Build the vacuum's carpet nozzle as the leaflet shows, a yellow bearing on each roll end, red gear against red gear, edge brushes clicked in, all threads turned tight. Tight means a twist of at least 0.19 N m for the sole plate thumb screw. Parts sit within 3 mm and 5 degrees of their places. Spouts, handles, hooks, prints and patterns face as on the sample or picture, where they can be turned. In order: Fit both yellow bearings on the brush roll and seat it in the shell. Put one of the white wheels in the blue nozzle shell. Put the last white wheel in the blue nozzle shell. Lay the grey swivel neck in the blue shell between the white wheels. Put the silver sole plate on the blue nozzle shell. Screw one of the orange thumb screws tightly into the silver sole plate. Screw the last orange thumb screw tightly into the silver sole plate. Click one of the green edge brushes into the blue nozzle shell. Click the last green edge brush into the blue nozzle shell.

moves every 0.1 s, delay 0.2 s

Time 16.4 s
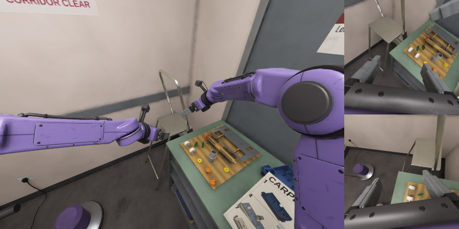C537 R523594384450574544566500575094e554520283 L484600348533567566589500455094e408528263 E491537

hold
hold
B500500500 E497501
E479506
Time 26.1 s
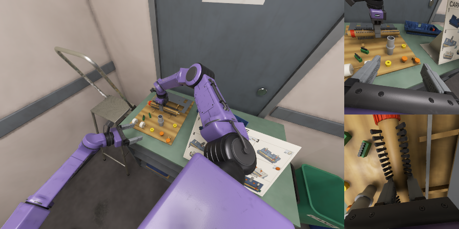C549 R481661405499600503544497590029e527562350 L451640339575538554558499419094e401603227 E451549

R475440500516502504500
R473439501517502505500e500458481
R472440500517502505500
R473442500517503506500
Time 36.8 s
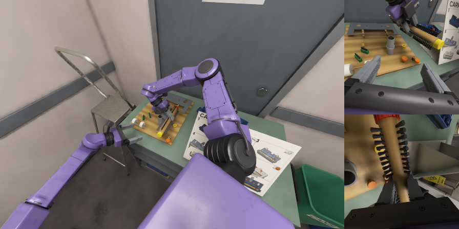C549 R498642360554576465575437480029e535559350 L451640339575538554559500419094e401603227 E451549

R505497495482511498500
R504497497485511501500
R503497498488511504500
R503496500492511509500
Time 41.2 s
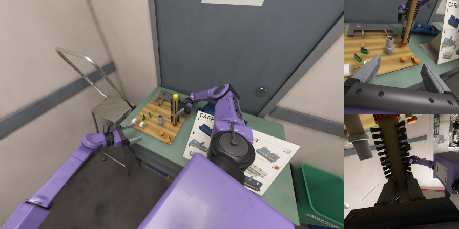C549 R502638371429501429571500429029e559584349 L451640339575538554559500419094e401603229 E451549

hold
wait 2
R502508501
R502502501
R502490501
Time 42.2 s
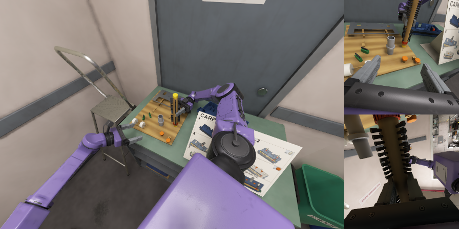C549 R503636369430503429571500430029e563582345 L451640338575538554558499419094e401603226 E451549

hold
R499499501
hold
L500500499
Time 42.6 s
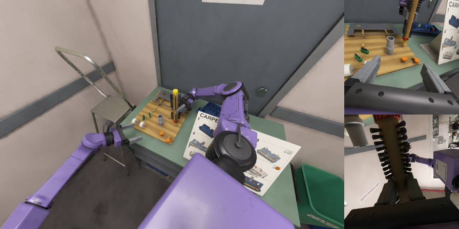C549 R503630370430503429571500430029e567580345 L451639339575538554559500419094e401603227 E451549

hold
hold
hold
hold
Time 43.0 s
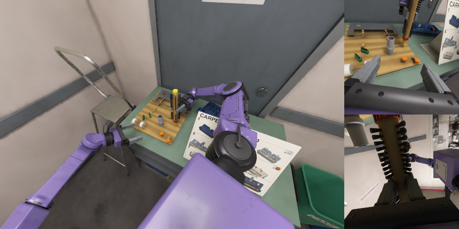C549 R503630369430503429571500430029e566580345 L451640339575538554559500419094e401603227 E451549

R500496500 L497498497499499501500
R501493500500500499500 L493495493497497501500
R503491502500502497500 L487490487495494503500
R505494504501505494500 L482486481493492504500e477474481
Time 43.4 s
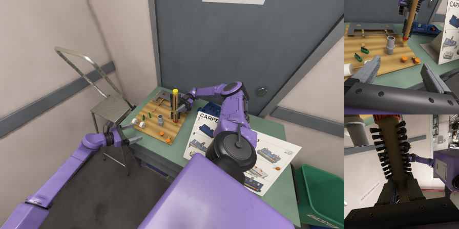C549 R503630369430503429571500430029e567580345 L451640338575538554559499419094e401603226 E451549

R508498508501508491500 L476481475490489505500e472462473
R510503510502511488500 L472478471489486505500e472455469
R513508511501513486500 L469476469489483505500e475450467
R514512511501515484500 L468475468489482505500
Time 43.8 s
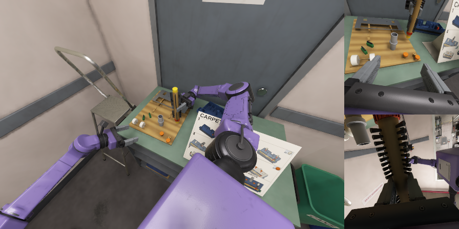C549 R504628371427508432568496426029e572579342 L445635333568546557566496425094e393595220 E451549

R515513509500514483500 L467474468490482505500
R515513506499513483500 L467474468491482505500
R516512501499512482500 L466475468492481505500
R516512498498511481500 L466474468493480505500
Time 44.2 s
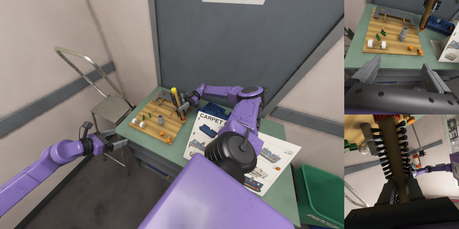C549 R509631375419523445552485416029e581580336 L434626322551558564581492442094e385576207 E451549

R517511496498511480500 L466474467494480505500
R517510495498511480500 L466473467495480505500e511450464
R518510495498512481500 L466473467496479504500e514456465
R518510495498512482500 L465473468497479504500
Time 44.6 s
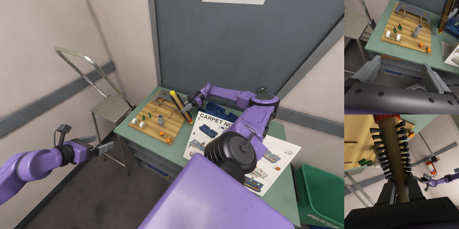C549 R515636375420541456535473410029e590582328 L422617310531566568593493464094e385557194 E451549

R518511495498513482500 L466473468499478504500
R518511495499513482500 L466473468500479504500
R521510496499514482500 L469475471501481503500
R526509498499513483500 L473479475501484503500
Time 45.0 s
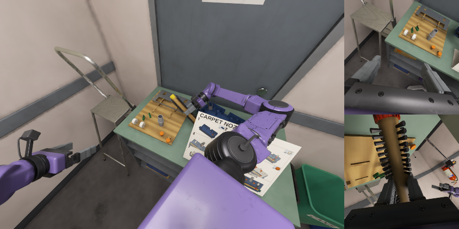C549 R521640373426559467513465407029e596583319 L409608299510569572599496490094e390544180 E451549

R532510500499513482500 L479485482501488502500
R537510502499512481500 L485490488501491502500
R543511504499511480500 L492495494
R547510505499511480500
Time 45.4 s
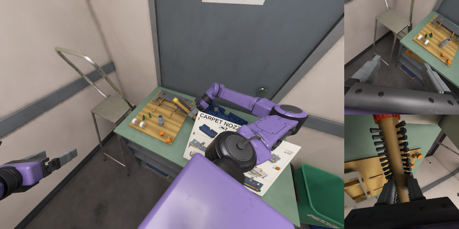C549 R530644373436574478489463408029e601581312 L400600289493567574599499510094e394541169 E451549

R549509506499511481500
R549509506500512481500
R549509506500512481500e502485494
R550509505501512480500
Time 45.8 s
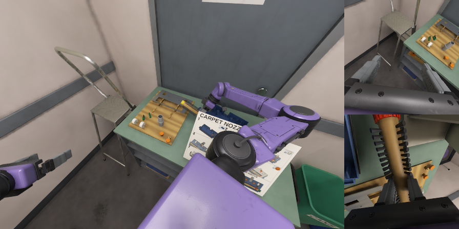C549 R546648374453587485468468411029e603577307 L398598288489567573599500514094e394541166 E451549

R550508505502512480500
R549508505503512481500
R547509505503512482500
R544510505503511484500
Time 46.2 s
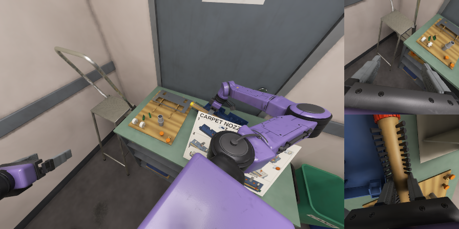C549 R564651376474596492448479417029e604572305 L398598288489567573599500514094e394541166 E451549

R537514504503509486500
R529518503503507489500
R518521502502505493500
R509521501502503496500
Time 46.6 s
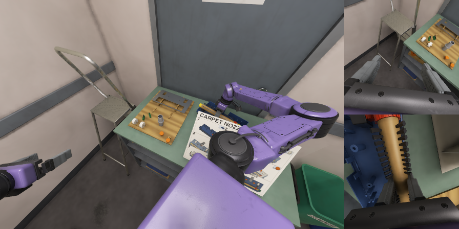C549 R580655378493600498434494425029e605570304 L398598288489567573599500514094e394541166 E451549

R503518500
R501513499
hold
hold
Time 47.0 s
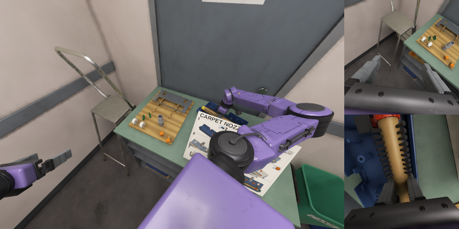C549 R585662378500600500430500428029e604572305 L398598288489567573599500514094e394541166 E451549

hold
R500502499
R500505499
R500510499501501500500
R500513499
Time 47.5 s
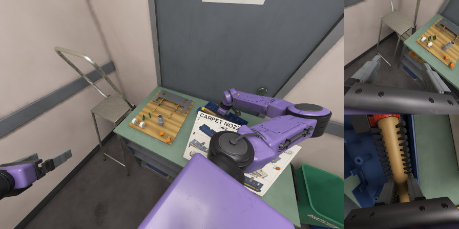C549 R585664378500600500430500428029e604573305 L398598288489567573599500514094e394541166 E451549

R500514499
R500514499e498502505
R500511499e498500505
R500508499
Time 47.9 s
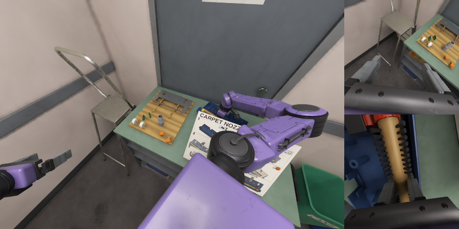C549 R585669378500600501430501429029e604574306 L398598288489567573599500514094e394541166 E451549

hold
hold
R500500500500500499500
hold
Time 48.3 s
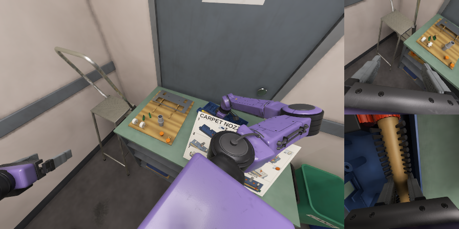C549 R585672378500600501430501429029e603575307 L398599288489567573599500514094e394541166 E451549

hold
R500501500500500500510
R500501500500500500509
hold
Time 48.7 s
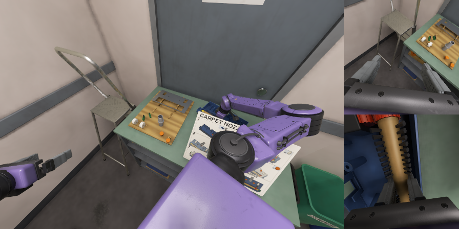C549 R585672378500600502430502429029e603575307 L398599288489567573599500514094e394541167 E451549

L500499500
R500499499
R500495499
R500490500
R500482500
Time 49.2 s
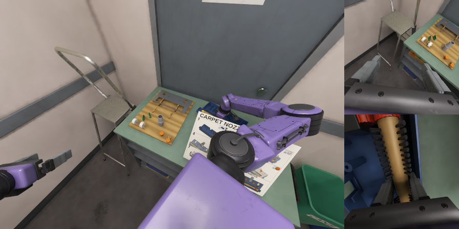C549 R585673378500600502430502429038e603575307 L398598288489567573599500514094e394541166 E451549

R499476500
R495470502500498500500
R488468505500495500500
R478471509501491500500
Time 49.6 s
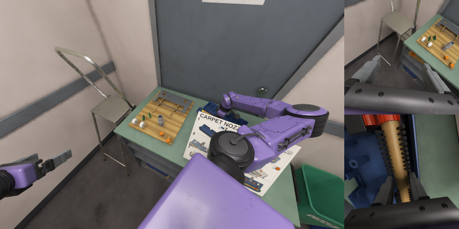C549 R585667378500600502430502429038e604573305 L398598288489567573599500514094e394541166 E451549

R467476513502487501500
R457482517502483501500
R451486520503480501500e489499524
R447488521503478501500
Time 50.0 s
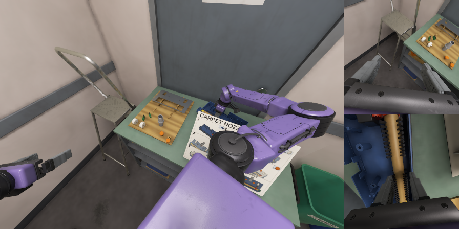C549 R578657381500600503437502423038e604571305 L398598288489567573599500514094e394541167 E451549

R445489521504478501500
R445488522504478500500
R446488522505478500500
R446488522505478500500
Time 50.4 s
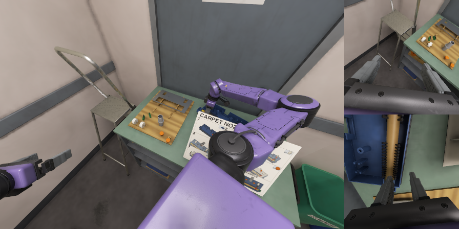C549 R560652388498600506459505409038e600571314 L398598288489567573599500514094e394541166 E451549

R446488521505478500500
R445489519505479498500
R445490516505479497500
R444491512506480494500
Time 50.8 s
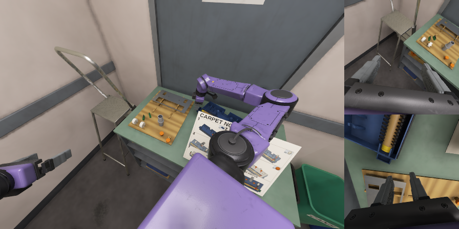C549 R541647396495599511485510402038e593574325 L398598288489567573599500514094e394541166 E451549

R443491509507481493500
R442492505508482491500
R442494503508482489500
R441494501508483488500
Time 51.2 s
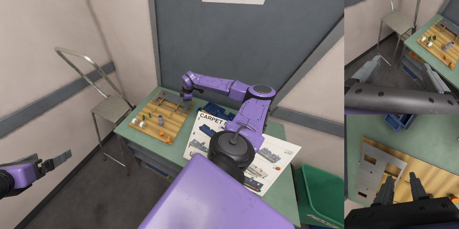C549 R521644401498599517511517402038e582576335 L398598288489567573599500514094e394541166 E451549

R441494501507483487500
R441493501506483487500e446508522
R442494501506483486500e443507519
R442495499506484486500e441503515
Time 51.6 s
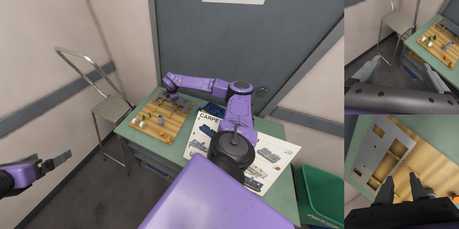C549 R500642402507596527535522409038e567578345 L398598288489567573599500514094e394541166 E451549

R442497497506484486500
R443500493505485487500
R444505488504486487500
R446512482504487488500
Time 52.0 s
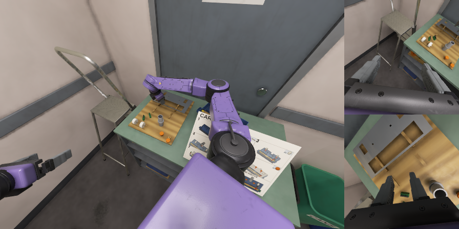C549 R479640402518592536557520420038e546580351 L398598288489567573599500514094e394541166 E451549

R446517477504487489500
R447521473503487490500
R448522472503488490500
R451522473502489490500
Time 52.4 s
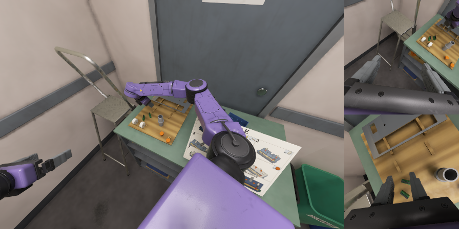C549 R459644397525586543572513432038e524580350 L398598288489567573599500514094e394541166 E451549

R454523475502490490500
R462522479502492492500
R471520483502493494500
R483515490
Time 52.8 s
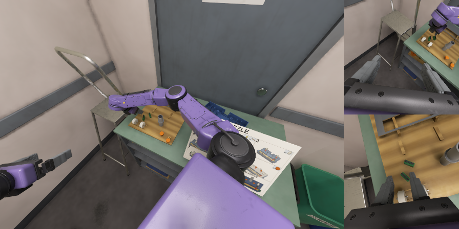C549 R441652387530582549582505443038e503584343 L398598288489567573599500514094e394541167 E451549

R491511495
R497506499500499500500
hold
hold
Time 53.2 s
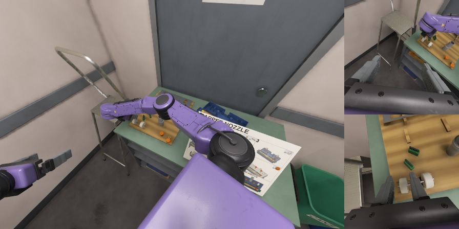C549 R433658383531579553585501448038e493589336 L398598288489567573599500514094e394541167 E451549

hold
R500504500500500500504
R500508500
R500516499
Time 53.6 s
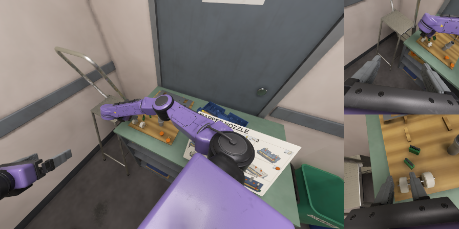C549 R432659383531579553586501448038e493589335 L398598288489567573599500514094e394541167 E451549

R500519499499499500500
R500519499
R500513500
R500508500
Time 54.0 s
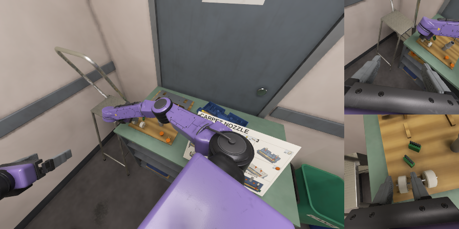C549 R432664382531579552586500449042e492592334 L398598288489567573599500514094e394541166 E451549

hold
hold
hold
R500499500500500500460
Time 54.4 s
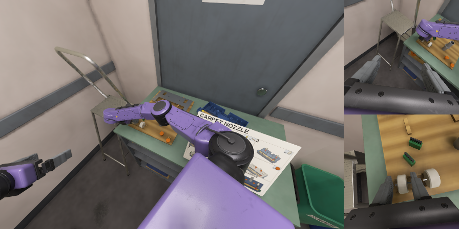C549 R432667382531579552586500449042e491594332 L398598288489567573599500514094e394541167 E451549

R500499500500500500460
R500499500500500500470
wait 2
R501495500
R501490501
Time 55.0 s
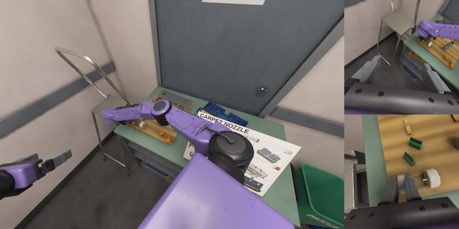C549 R432667382531580552586500449020e491594332 L398598288489567573599500514094e394541166 E451549

R505483503
R511478506500501500500
R522473514
R532471520500502500500
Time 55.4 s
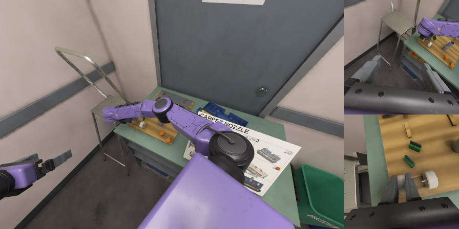C549 R433663383531579552586500449020e492592334 L398598288489567573599500514094e394541167 E451549

R543473528500503500500e541483527
R550476532e547486525
R554478535499503499500
R554478535500503499500
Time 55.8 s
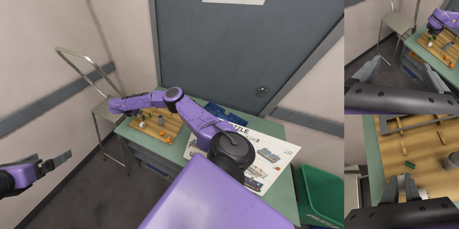C549 R445653391532579552585501447020e503585343 L398598288489567573599500514094e394541167 E451549

R555479533500503499500
R556481532500503500500
R558483529500503500500
R561487526500503500500
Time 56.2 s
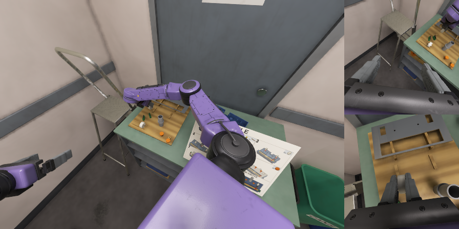C549 R464646403534579551583500444020e521581350 L398599288489567573599500514094e394541167 E451549

R563491521500503500500
R565494518500504500500
R566496515
R567496514500503499500
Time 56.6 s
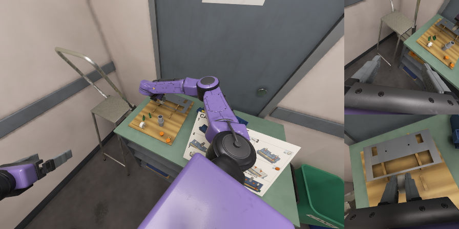C549 R486641412535580549581500442020e539577351 L398599288489567573599500514094e394541166 E451549

R567497514500503499500
R567497514500504500500
R567498513500504500500
R567499512500503500500
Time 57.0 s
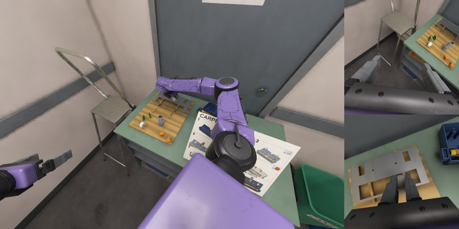C549 R510640417537579548579500438020e557576349 L398599288489567573599500514094e394541167 E451549

R567502508500503499500
R567506504500503499500
R566510498500503500500
R566513494500503500500
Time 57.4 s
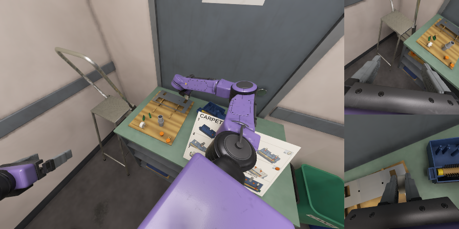C549 R535640421539580546576500435020e572577342 L398599288489567573599500514094e394541166 E451549

R566516491500503500500
R565517490500503499500
R564518490500503500500
R560518491500503500500
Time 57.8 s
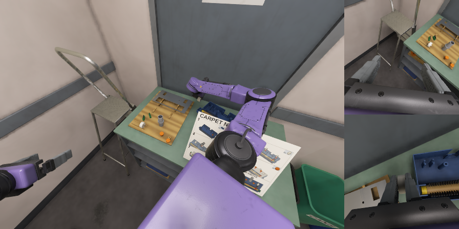C549 R558645419541580545574500433020e585578333 L398599288489567573599500514094e394541167 E451549

R552517492
R541516494500502499500
R527513496
R514510497
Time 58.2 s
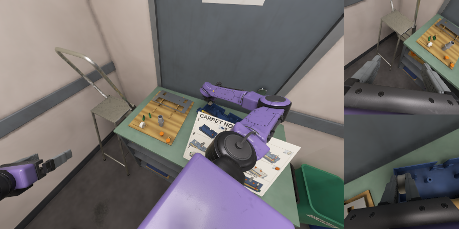C549 R579652416542579543572500430020e594579324 L398599288489567573599500514094e394541167 E451549

R506505499
hold
hold
hold
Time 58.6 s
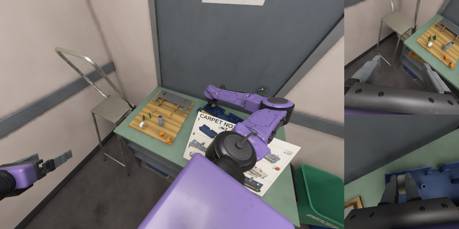C549 R585655415543579543571499430020e595580321 L398599288489567573599500514094e394541166 E451549

R500502500
R500505500501500501500
R500509501
R500512501
R500515500
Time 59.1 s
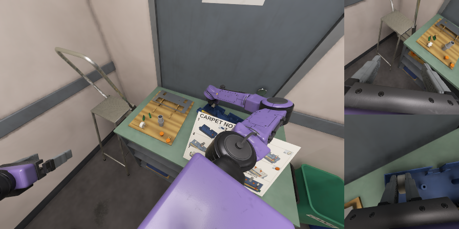C549 R585656415543579543571500430020e595580321 L398599288489567573599500514094e394541167 E451549

R501515500
R501513499
R500509500
hold
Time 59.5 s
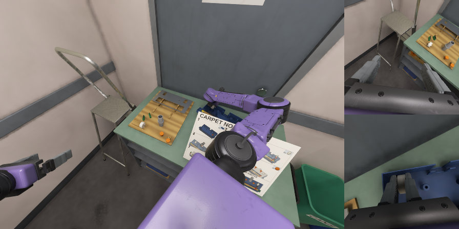C549 R585661415543579544571500430020e594581323 L398599288489567573599500514094e394541167 E451549

hold
R500501499
hold
hold
R500501500500500500522
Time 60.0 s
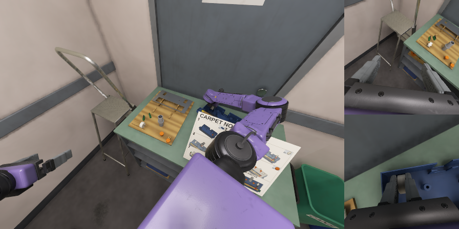C549 R585663415543579544571500430020e593581324 L398599288489567573599500514094e394541167 E451549

hold
hold
hold
R500497499
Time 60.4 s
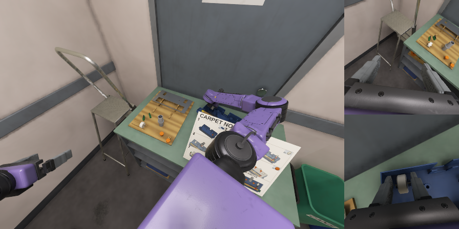C549 R585663415543579544571500430042e593581324 L398599288489567573599500514094e394541167 E451549

R500493499e503496497
R500486500e503496497
R500479500
R495473501
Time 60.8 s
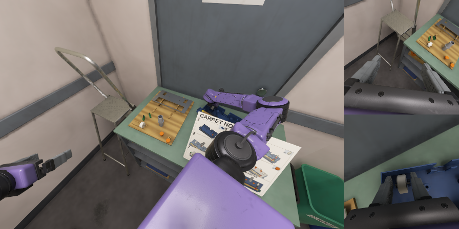C549 R585662415543579544571501430042e594580324 L398598288489567573599500514094e394541167 E451549

R487470501500499500500
R475472502499498501500
R463476504
R451483506499497500500
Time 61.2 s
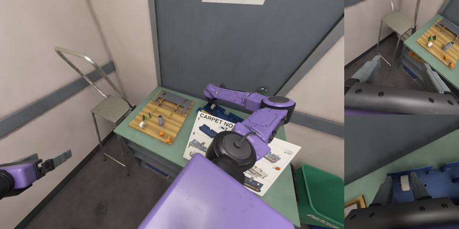C549 R582652415542579544572501430042e595579322 L398598288489567573599500514094e394541166 E451549

R441488506499497500500
R436491506498496501500
R434492506498496501500
R435492504499496501500
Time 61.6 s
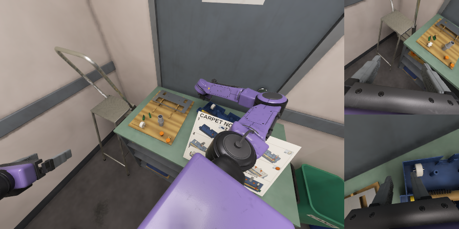C549 R565646417540580544574500433042e591578327 L398598288489567573599500514094e394541166 E451549

R434493501499496501500
R435495496499496501500
R436497491499496501500
R436499486499496501500
